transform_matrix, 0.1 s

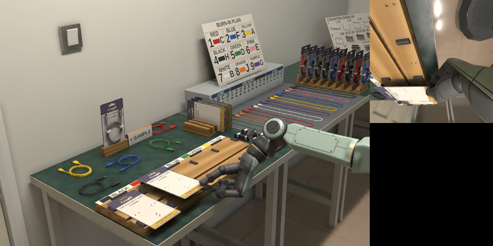R 491 306 41, 41 91 -11, -24 -1 -97, 0, tips 20 48 148, 23 62 150, 8 54 76, -14 51 67. Base. Camera -435 910 679, 80 -47 -37, -52 -85 -4
matrix: 0.882 -0.240 0.406 0.491 -0.421 -0.012 0.907 0.306 -0.213 -0.971 -0.111 0.041; gripper: 0.000; thumb: 0.020 0.048 0.148; index: 0.023 0.062 0.150; middle: 0.008 0.054 0.076; ring: -0.014 0.051 0.067
base: 0.000 0.000 0.000

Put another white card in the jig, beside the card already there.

matrix: 0.882 -0.245 0.404 0.490 -0.420 -0.017 0.907 0.305 -0.215 -0.969 -0.118 0.039; thumb: 0.023 0.062 0.143; index: 0.025 0.048 0.144; middle: 0.008 0.053 0.076
